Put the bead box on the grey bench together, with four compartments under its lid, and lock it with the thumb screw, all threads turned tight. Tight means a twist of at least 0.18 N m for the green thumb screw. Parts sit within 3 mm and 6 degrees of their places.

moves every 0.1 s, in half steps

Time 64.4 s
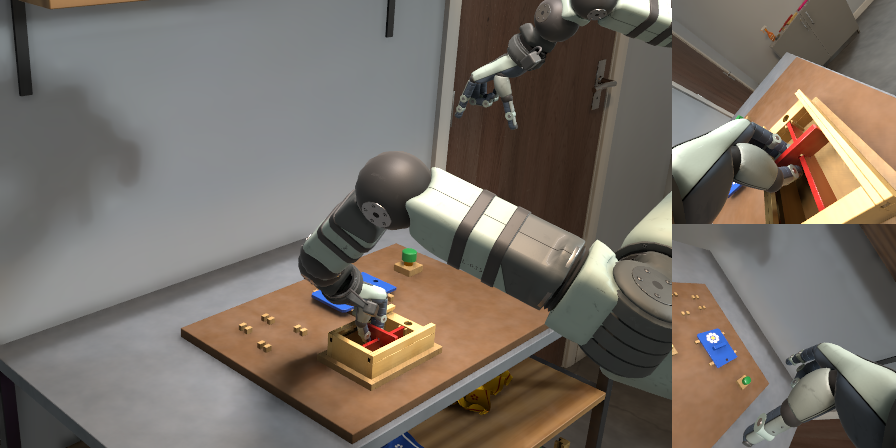C523 R569602616501600500417500555060t513489603i513589604m505536563r492534555e654562606 L523678567508599507441510420002t512471604i520457606m505455605r491464547e523590494

Lt500501500i500499500m500499500
hold
Lt500500499i500499500m500498500
Lt500501500i500499500m500498500
Lt500505500i500495500m500495500
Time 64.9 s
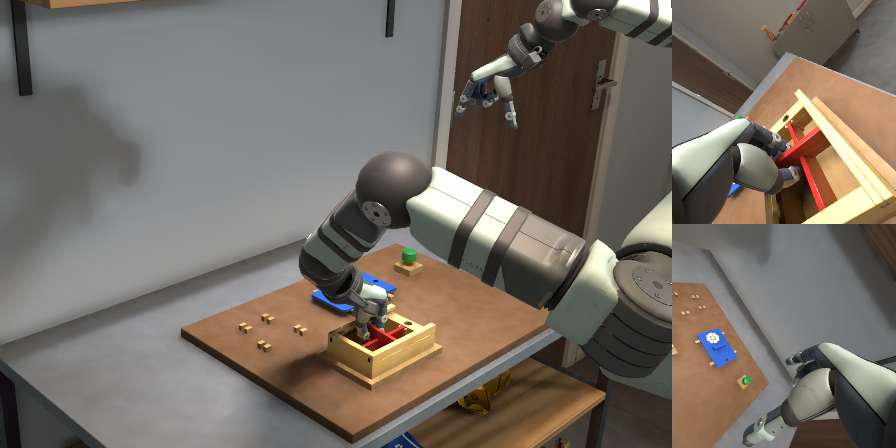C523 R569602616501600500417500555060t513489603i513589604m505536563r492534555e654562606 L523678567508599507441510420006t512473604i520455606m505452605r491464547e524590494

Li500491500m500494500r500501504
Lt501503500r501502505
Lt501500500i500495500r501502506
Lt501498500r500501504
Lr500500503
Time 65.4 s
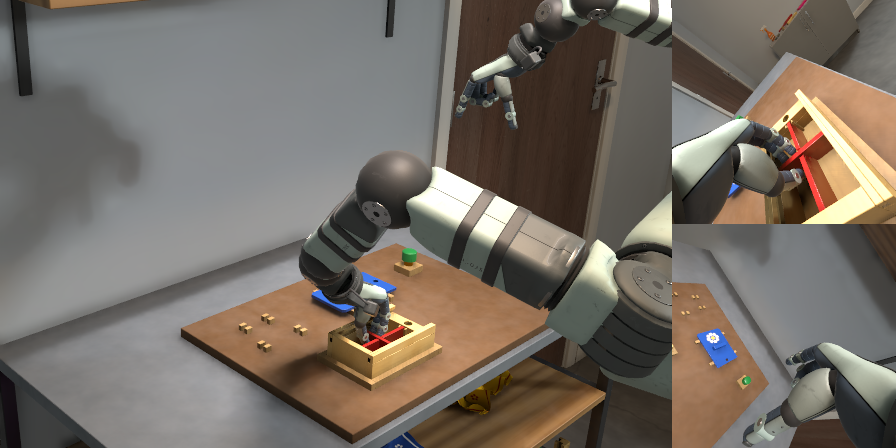C523 R569602616501600500417500555060t513489603i513589604m505536563r492534555e654562606 L523678567508599507441510420016t513475604i520446606m505447606r492467554e524590494

Lt500499500
L501496497
L501490497
L501478497
L506470493503500501500
L512470487
